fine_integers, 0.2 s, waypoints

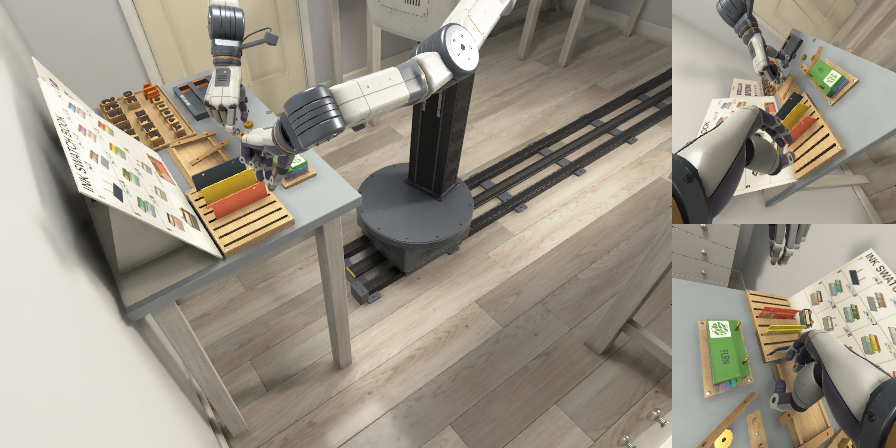R 628 -65 892, -2 3 -100, 82 57 0, 20, tips 17 22 106, 17 72 108, 6 44 74, -10 40 66, -22 39 60. L 731 168 938, 28 -17 -95, 24 97 -11, 12, tips 15 -33 125, 23 -60 125, 6 -61 126, -10 -40 66, -21 -39 59. Base. Camera 1072 717 1467, -46 -51 -72, -69 72 -6
62845,-6452,89212,-14393,-27525,-264,2014,1694,2248,10638,1696,7166,10801,588,4357,7419,-986,4007,6637,-2166,3887,5984,73125,16842,93812,3164,28174,-2065,1249,1489,-3305,12471,2347,-6036,12510,605,-6073,12565,-975,-4008,6610,-2146,-3926,5937,0,0,0

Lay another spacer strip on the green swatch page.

65456,-11016,89024,-7926,-30215,-134,1585,1701,2524,10633,1734,6745,10798,586,4356,7408,-987,4063,6602,-2154,3888,5980,73114,16832,93820,3165,28166,-2074,1295,1490,-3332,12385,2345,-6040,12509,602,-6069,12567,-977,-4011,6541,-2124,-3923,5914,-61,16,-4
